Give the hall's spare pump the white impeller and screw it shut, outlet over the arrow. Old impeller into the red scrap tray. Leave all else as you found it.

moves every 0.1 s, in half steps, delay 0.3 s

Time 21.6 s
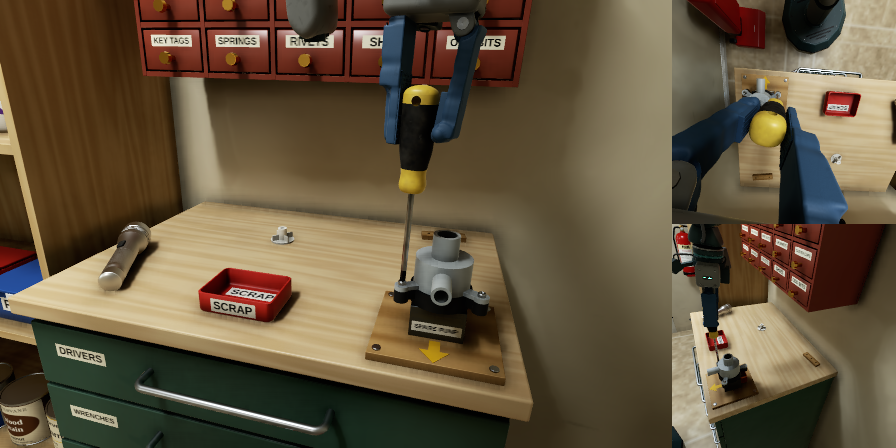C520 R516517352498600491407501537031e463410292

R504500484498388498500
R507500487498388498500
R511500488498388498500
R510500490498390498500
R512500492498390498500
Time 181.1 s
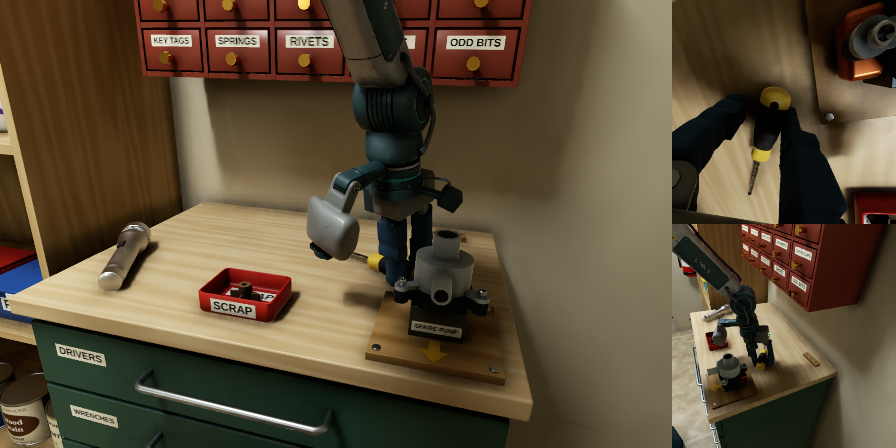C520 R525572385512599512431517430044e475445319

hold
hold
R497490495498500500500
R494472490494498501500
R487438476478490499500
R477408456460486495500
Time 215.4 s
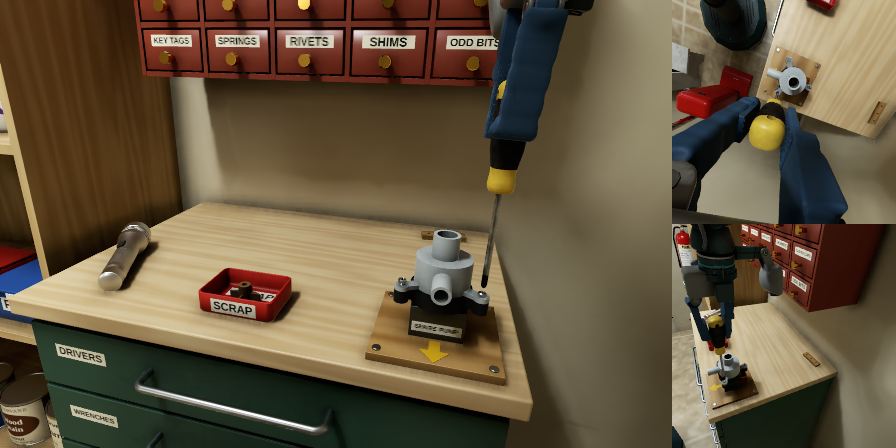C520 R539515350495600499499501600031e475416291

R489498485500388502500
R491496484500388500500
R494496482500390500500
R496496483500390500500
R500498482500388500500
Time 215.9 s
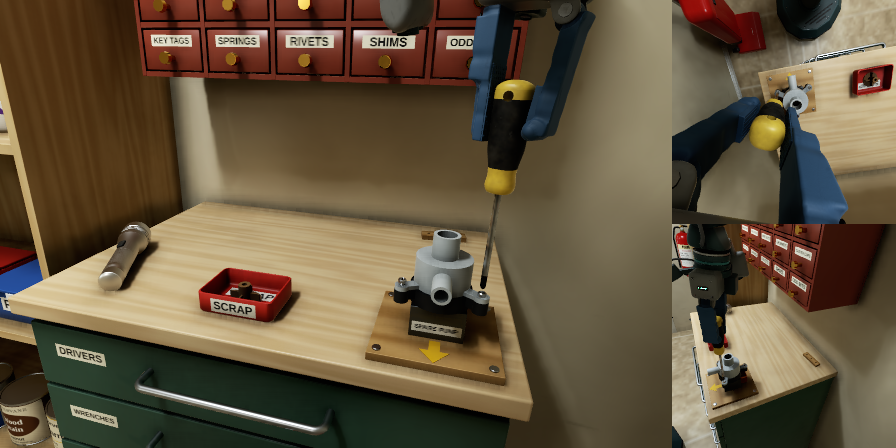C520 R536515348497600495419501559031e473414290

R504496482500388500500
R507496485500388500500
R509496486500388500500
R509498488500392500500
R508496492500410498500
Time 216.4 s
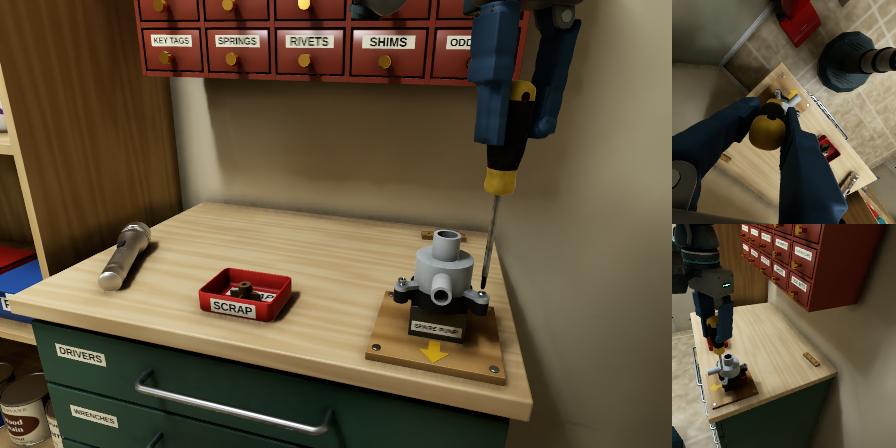C520 R536515344503600495407501462031e470411287

R507496495500432498500
R503496497500462500500
R501496496500486500500
hold
R497496497
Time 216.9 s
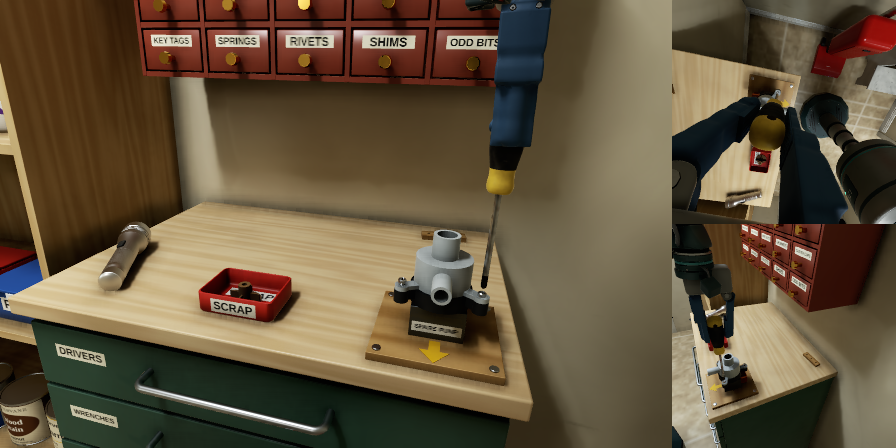C520 R539515342506600499469501405031e470409285

R497496497500498500500
hold
hold
hold
R498500498
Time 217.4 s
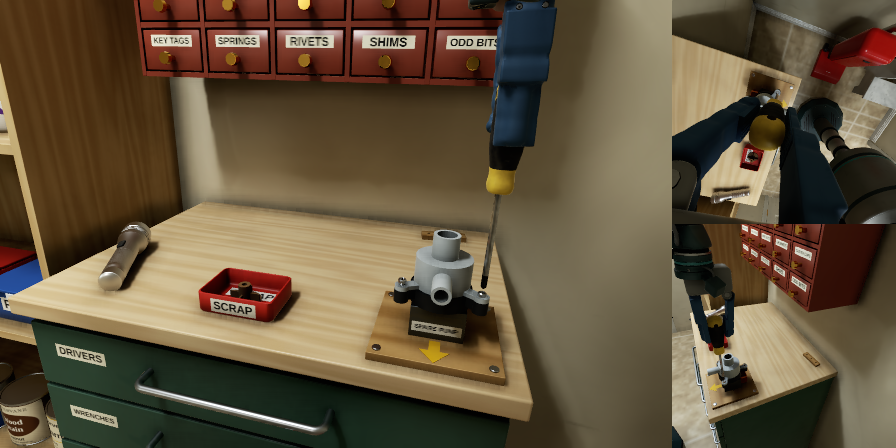C520 R539515342505600499476501403031e470409285

R498504500
R496508499502500500500
R496508499502508498500
R490504498500546498500
R483502502500586500500
R482502508502608500500
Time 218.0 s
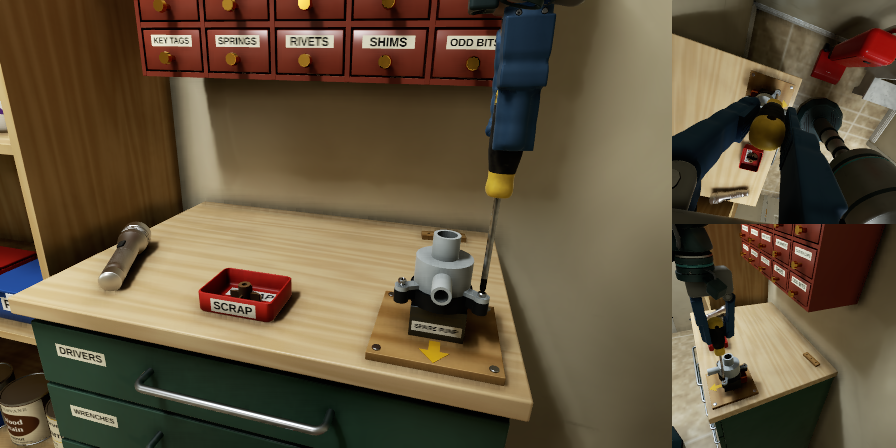C520 R539516342505600500476501403031e470410285

R483500511502612502500
R489500512502612502500
R491500512503612503500
R495500513504612501500
R497500514504612501500
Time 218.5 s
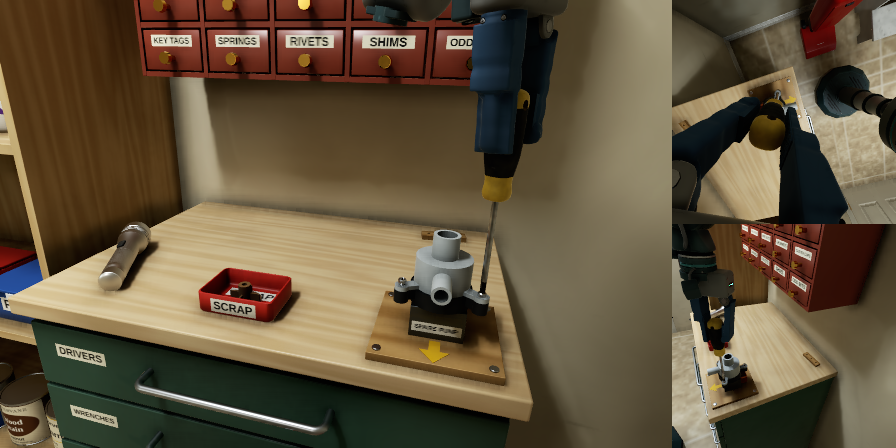C520 R536517343505600495418502443031e470411287

R501500515502612500500
R505500513502612500500
R508500510504612499500
R510500509504612499500
R513500505502612498500
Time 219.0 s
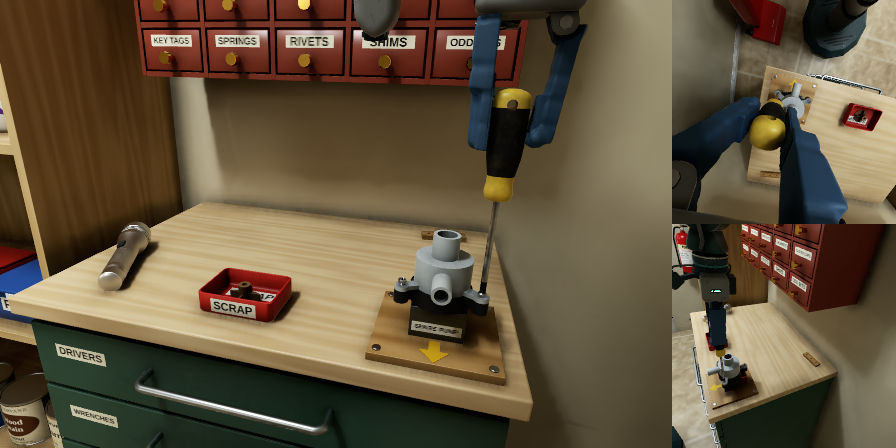C520 R536517347499600493409502541031e472414291

R516500504502612498500
R515500499502614498500
R515500495501614496500
R514500493501612496500
R513500489500612498500
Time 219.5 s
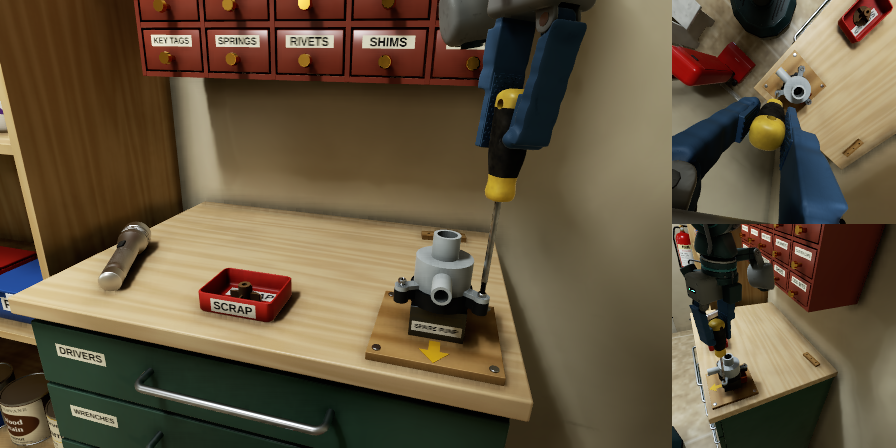C520 R539517350494600497488502599031e477418292

R511500486500612498500
R510500484498612498500
R504500482498612498500
R503500480498612498500
R499500479498612500500
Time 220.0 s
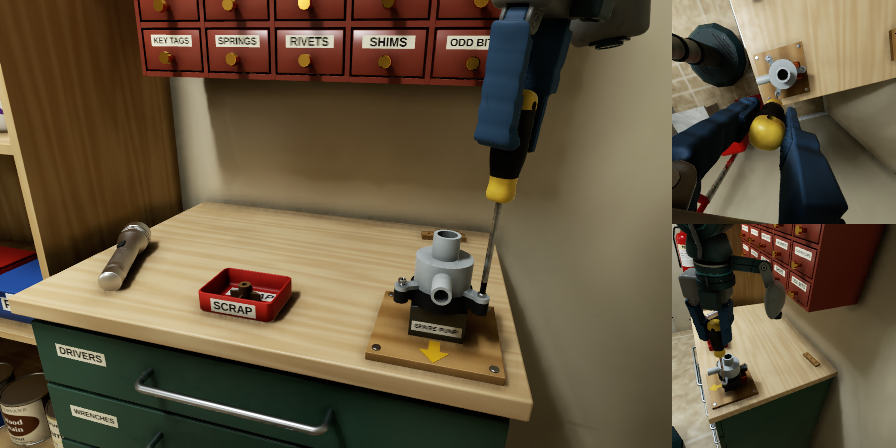C520 R543517348494600504579502562031e478417289

R496500481498608502500
R495500487498592500500
R494500490498568500500
R497500495498538500500
hold
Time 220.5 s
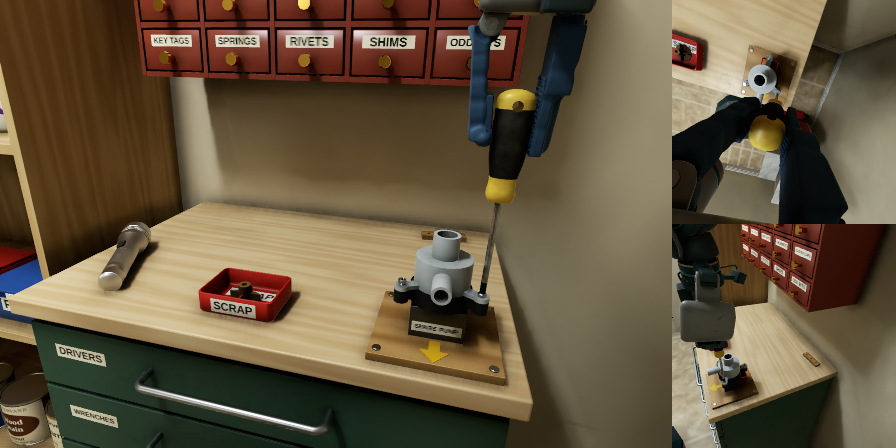C520 R543517344500600507594502466031e475413285

hold
R498500498500500500500
hold
hold
R497490497
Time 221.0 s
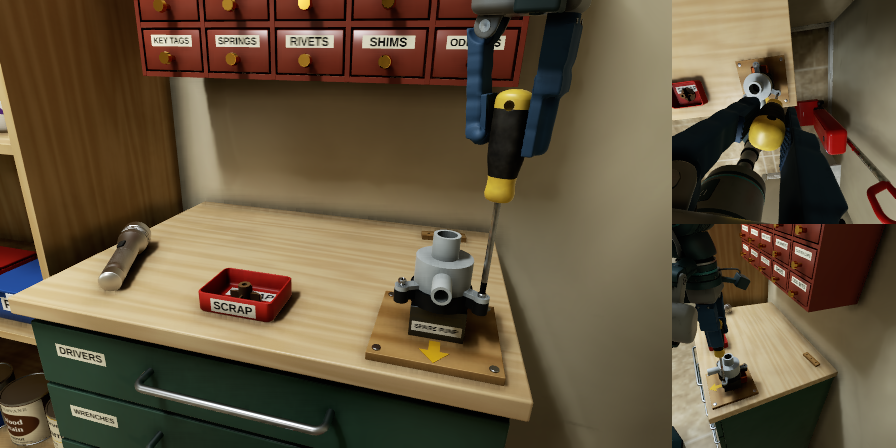C520 R543517344502600505578502437031e474412285

R497484497500492498500
R499482504500454500500
R502490509500412500500
R503496513502392500500
R499498514502388500500
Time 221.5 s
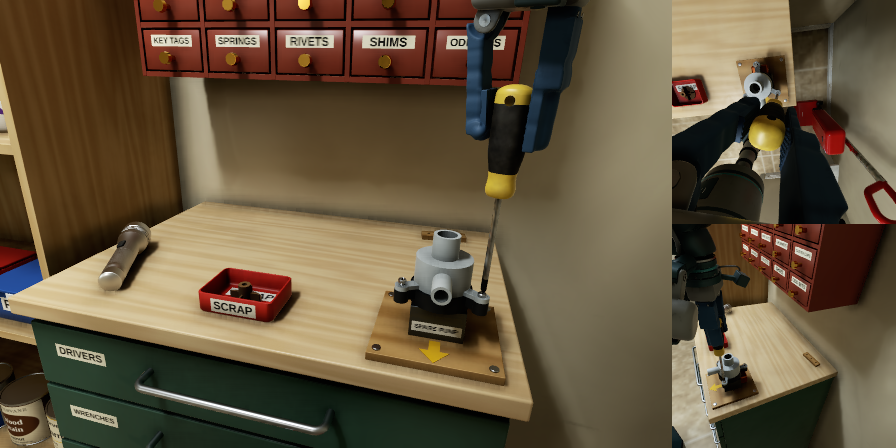C520 R543515344502600505581501441031e474412285

R495496513502388500500
R490496510502388500500
R488496509502390500500
R486496507502390498500
R484496507502388500500
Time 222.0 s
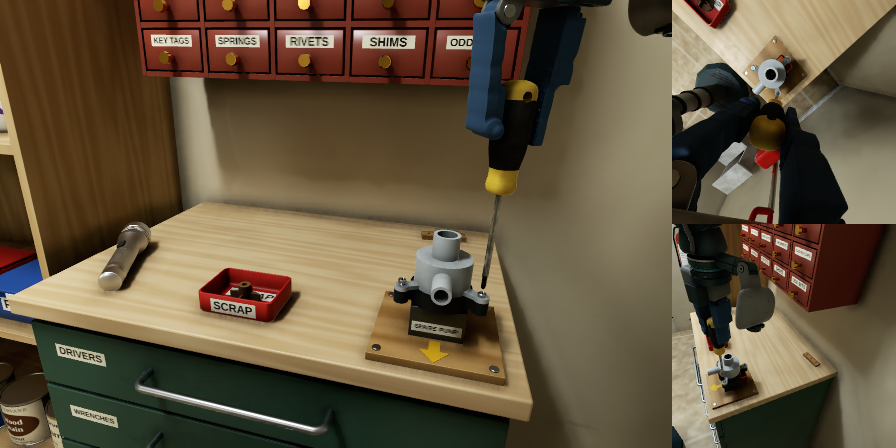C520 R543515348496600504594502535031e476415288

R483496502500388500500
R484496498500388500500
R482498496500388500500
R481498492502388500500
R484496490500390500500
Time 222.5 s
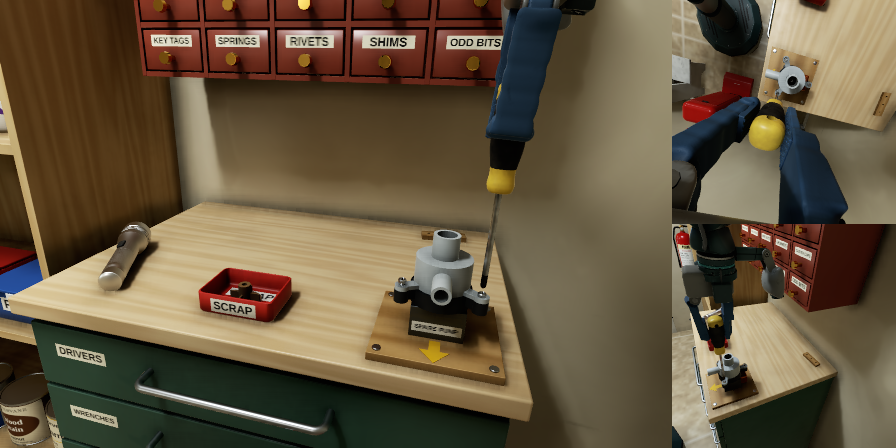C520 R540515350495600499519502598031e476417290

R487494487500390500500
R489496485500388502500
R491498484500388502500
R494498482500388500500
R496496481500388500500
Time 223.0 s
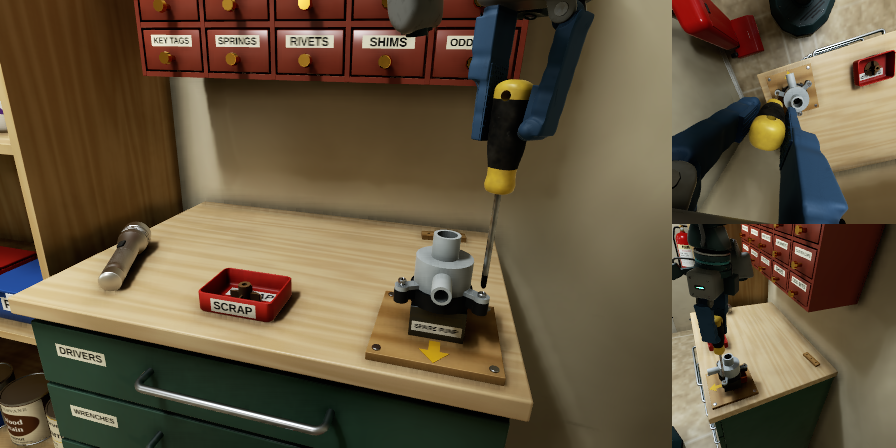C520 R536515348497600495426501567031e473415291

R500496482500388500500
R504496482500388500500
R507496485500388498500
R509496486500390498500
R509496488500392500500
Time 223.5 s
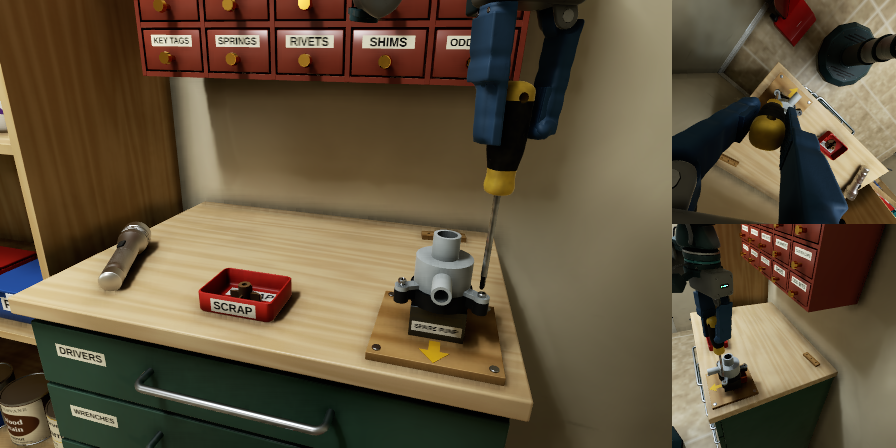C520 R536515344502600495404501471031e470411288

R510496492500408500500
R508496494500432498500
R503496497500462498500
hold
R498496498500498500500
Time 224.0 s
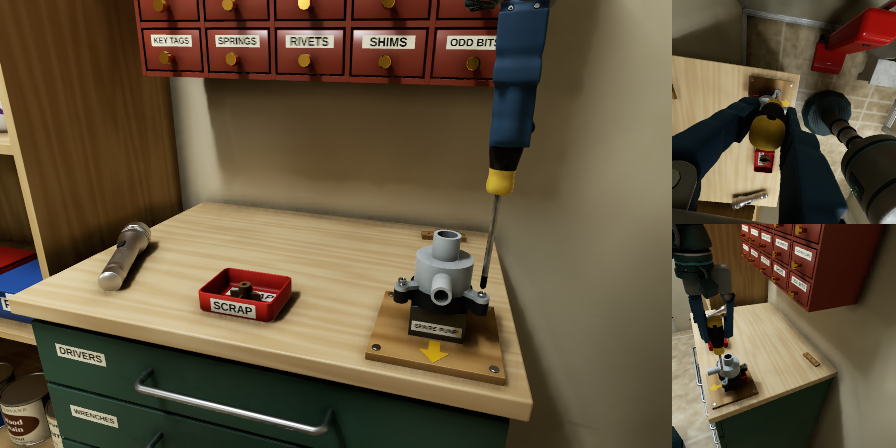C520 R539515342505600500470501405031e470409285

hold
hold
hold
R497500497
R497506497
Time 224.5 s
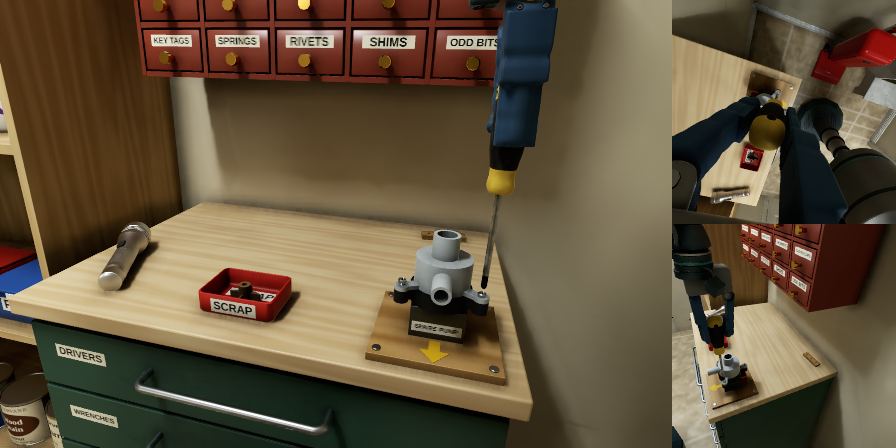C520 R539515342506600500476501403031e470409285

R497510497500498500500
R497508497500504500500
R492504498500528500500
R485504501500556500500
R485504503500570500500
R487504503500572502500
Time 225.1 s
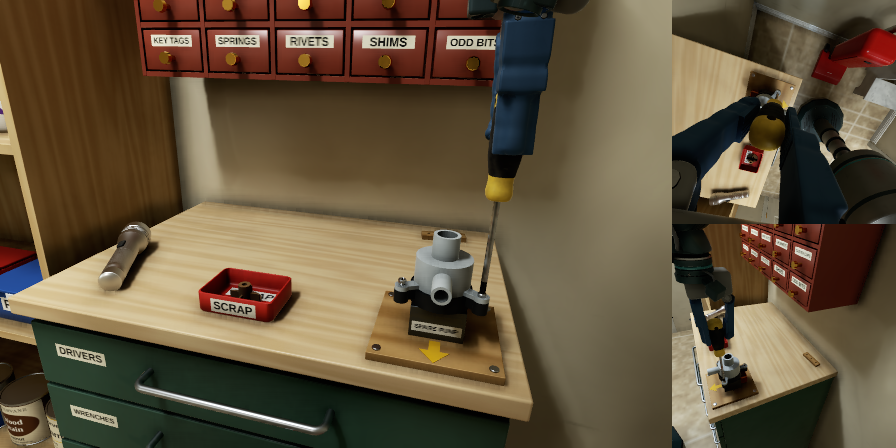C520 R539517342506600500475502403031e470410285

R489502504502572502500
R491502504502572502500
R490502506502572502500
R492502506502572502500
R494502509502572500500
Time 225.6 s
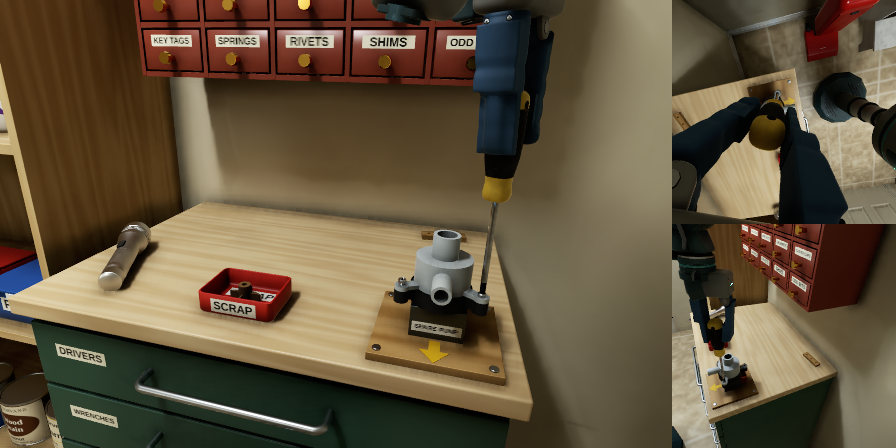C520 R536517343506600496426502433031e470410287

R494502509502574500500
R496502509502574500500
R498502508504572501500
R499502504504560501500
R500502502504546501500
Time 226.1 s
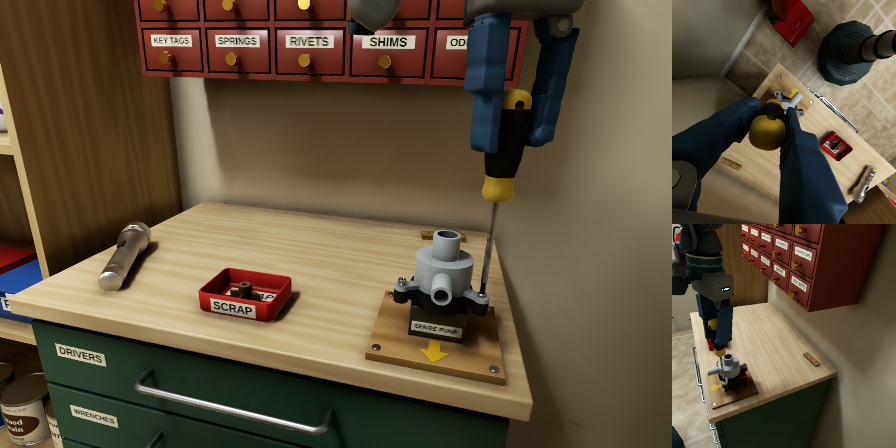C520 R535517346502600493400502499031e471413290

R498502500502528500500
hold
hold
hold
hold
